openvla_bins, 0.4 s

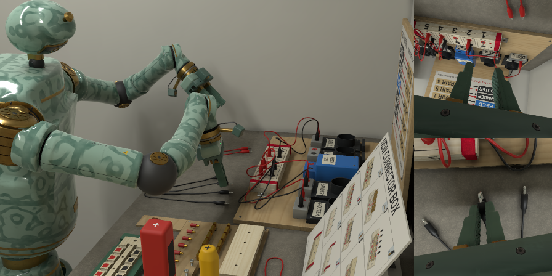R 43 115 1384, 29 91 29, -9 33 -94, 9. L 36 -108 1601, 70 71 -11, 45 -32 84, 28. Base. Camera 625, -3 -94 -34

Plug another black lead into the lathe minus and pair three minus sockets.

130 123 156 127 102 119 1 128 128 128 128 128 128 65 128 128 128
